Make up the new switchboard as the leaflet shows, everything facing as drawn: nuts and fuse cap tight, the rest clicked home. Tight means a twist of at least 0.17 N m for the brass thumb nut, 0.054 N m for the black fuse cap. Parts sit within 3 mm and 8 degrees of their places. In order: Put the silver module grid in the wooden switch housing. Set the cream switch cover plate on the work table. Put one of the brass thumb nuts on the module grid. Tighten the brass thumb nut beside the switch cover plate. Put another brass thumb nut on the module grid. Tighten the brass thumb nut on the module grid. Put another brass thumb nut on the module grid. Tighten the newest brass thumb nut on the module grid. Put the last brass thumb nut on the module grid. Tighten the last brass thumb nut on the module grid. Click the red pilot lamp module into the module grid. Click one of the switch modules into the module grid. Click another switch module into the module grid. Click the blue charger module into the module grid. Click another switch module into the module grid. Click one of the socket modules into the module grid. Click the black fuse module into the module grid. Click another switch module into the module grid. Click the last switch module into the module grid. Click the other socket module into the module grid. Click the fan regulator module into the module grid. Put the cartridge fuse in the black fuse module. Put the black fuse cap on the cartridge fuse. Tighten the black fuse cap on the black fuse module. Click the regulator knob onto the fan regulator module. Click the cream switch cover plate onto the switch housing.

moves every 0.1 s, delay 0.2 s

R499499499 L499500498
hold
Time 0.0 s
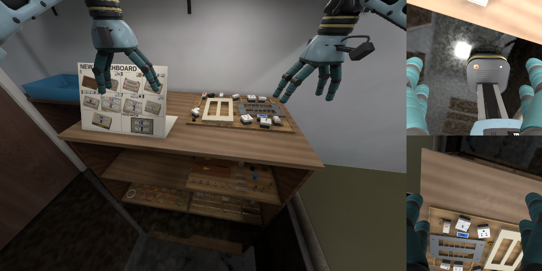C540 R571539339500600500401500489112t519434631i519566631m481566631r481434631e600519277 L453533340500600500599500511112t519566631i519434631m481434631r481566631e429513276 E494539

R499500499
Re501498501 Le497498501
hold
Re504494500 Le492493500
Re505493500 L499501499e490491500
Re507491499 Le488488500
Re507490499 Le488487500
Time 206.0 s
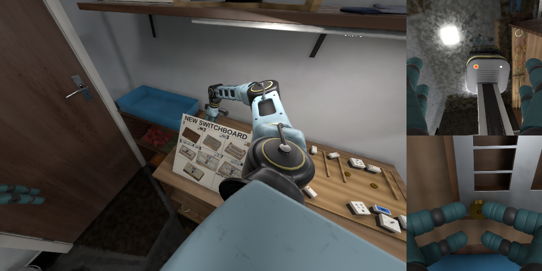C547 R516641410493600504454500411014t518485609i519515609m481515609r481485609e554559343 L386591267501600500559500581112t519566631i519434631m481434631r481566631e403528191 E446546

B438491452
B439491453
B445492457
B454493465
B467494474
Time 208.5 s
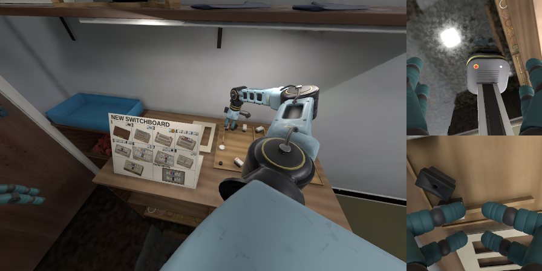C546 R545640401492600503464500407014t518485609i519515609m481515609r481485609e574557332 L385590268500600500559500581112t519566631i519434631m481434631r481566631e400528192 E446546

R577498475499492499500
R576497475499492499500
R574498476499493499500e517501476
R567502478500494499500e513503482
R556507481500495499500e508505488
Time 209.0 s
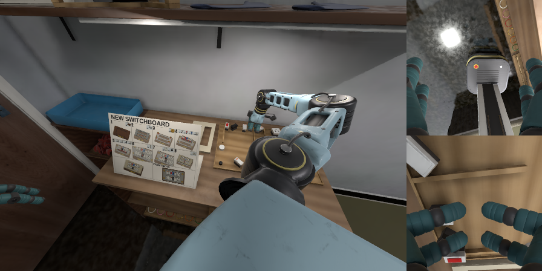C546 R576639392493600502474500403014t518485609i519515609m481515609r481485609e587557320 L385590268500600500559500581112t519566631i519434631m481434631r481566631e400528193 E446546

R537514487e503509495
R520518493e499510500
R507515497e497506504
hold
hold
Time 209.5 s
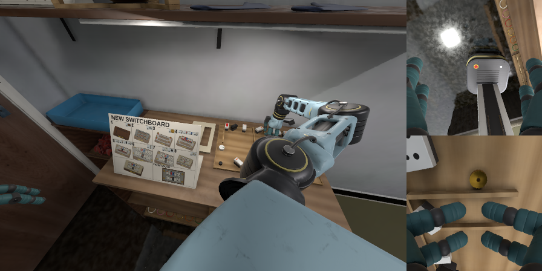C546 R596643386493600501481500402014t518485609i519515609m481515609r481485609e590559315 L385590268500600500559500581112t519566631i519434631m481434631r481566631e400529193 E446546

hold
hold
hold
R501508496
R502517493500499501500
R502524493
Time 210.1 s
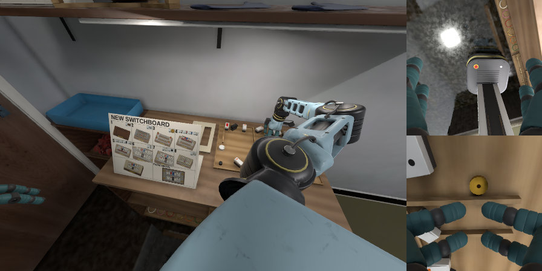C546 R596645386494600501481500402014t518485609i519515609m481515609r481485609e589560315 L385590268500600500559500581112t519566631i519434631m481434631r481566631e400529193 E446546

R502525495
R501520497
R500513498
R500508499
R500506498
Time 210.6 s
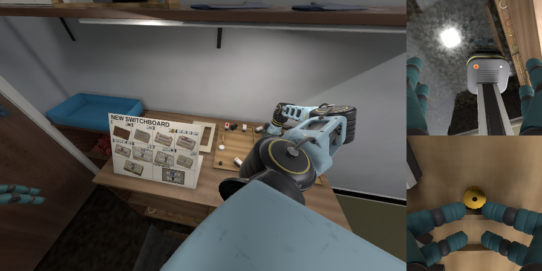C546 R597654384493600501481500402014t518485609i519515609m481515609r481485609e588563317 L385590268500600500559500581112t519566631i519434631m481434631r481566631e400529193 E446546

hold
hold
R500501499i500501501
hold
hold
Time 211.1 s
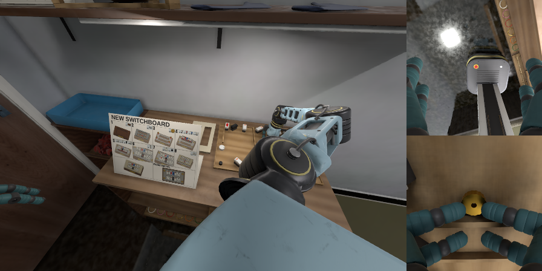C546 R597656384493600501481500402013t518485609i519514608m481515609r481485609e587564318 L385590268500600500559500581112t519566631i519434631m481434631r481566631e400529193 E446546

R498501495
R497501492
Rt501501500
Ri500502502
hold
hold
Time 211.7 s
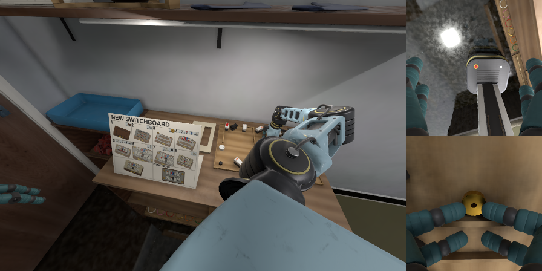C546 R596656383493600501481500402014t519485609i519514608m481515609r481485609e588563317 L385590268500600500559500581112t519566631i519434631m481434631r481566631e400529193 E446546

Rt500500501
hold
R500494498500499500500t500489501i500513502m500510500r500490500
R500484497500496499500t500487501i500515502e506495492
R500474497500494499500t499487501i500512501m500509501
R500468497500493499500t499496500i500503500
R500471497500494499500t500500499i500499499r500498500
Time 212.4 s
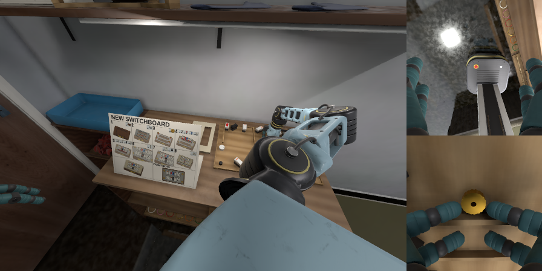C546 R596655382494600501483500402029t519477610i519523610m481521609r481479609e589562316 L385590268500600500559500581112t519566631i519434631m481434631r481566631e400529193 E446546

R500481498t500501499
hold
hold
hold
hold
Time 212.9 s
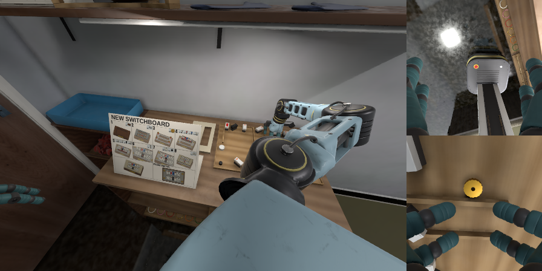C546 R596646382495600501490500401034t519475609i519525610m481525610r481475609e591558312 L385590268500600500559500581112t519566631i519434631m481434631r481566631e400529193 E446546

R501507499
R501516499
R501524500
R500527500
R500523499
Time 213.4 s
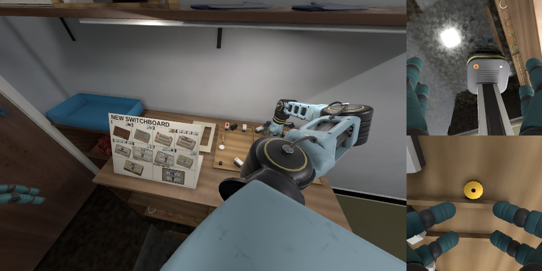C546 R596648382495600500490500401034t519475609i519525609m481525610r481475609e591559313 L385590268500600500559500581112t519566631i519434631m481434631r481566631e400529193 E446546

R500517499
R501511498
R500508499
R500505499
hold
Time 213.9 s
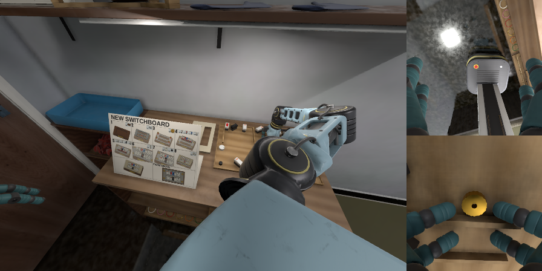C546 R596657382495600500490500401034t519475609i519525609m481525610r481475609e588563317 L385590268500600500559500581112t519566631i519434631m481434631r481566631e400529193 E446546

Rt500500501
hold
hold
Rt500510500i500489500m500490499r500511500
hold
Rt500504500i500494500m500494499r500506500
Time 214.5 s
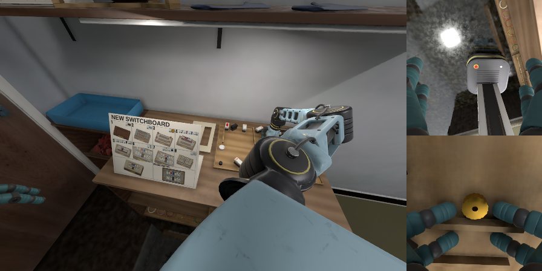C546 R596657383495600501490500401033t519476609i519525609m481525610r481475609e588563318 L385590268500600500559500581112t519566631i519434631m481434631r481566631e400529193 E446546

Rt500501499i500498499m500498498r500502498
Rt500501498i500497498m500499498r500501498
hold
Rt500503499i500496499m500498499r500503499
hold
hold
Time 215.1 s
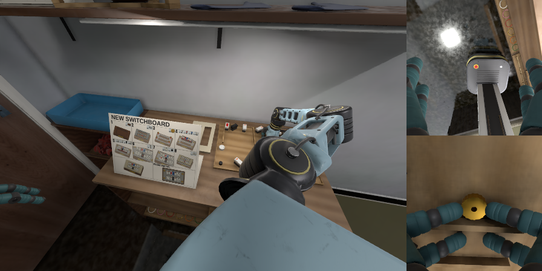C546 R596658383495600500490500401019t519482608i519518608m481516607r481485607e588563318 L385590268500600500559500581112t519566631i519434631m481434631r481566631e400529193 E446546

R500497498
R500494498
R501491498
R501488498
hold
hold
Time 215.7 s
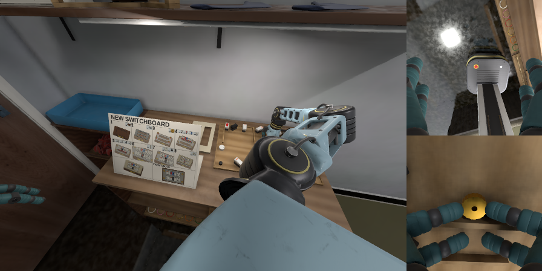C546 R596656382495600500490500401019t519483608i519518609m481515607r481486607e589562316 L385590268500600500559500581112t519566631i519434631m481434631r481566631e400528193 E446546

R500497499i500495497
hold
hold
hold
Rm500499501
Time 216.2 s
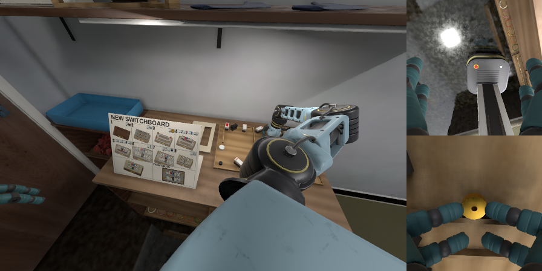C546 R596654382495600500490500401019t519483608i519518609m481515607r481486607e589561316 L385590268500600500559500581112t519566631i519434631m481434631r481566631e400529193 E446546

hold
hold
Rm500499501
Rm500499501
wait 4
R500493499e502501497
R500486499
R499477498
R497469498
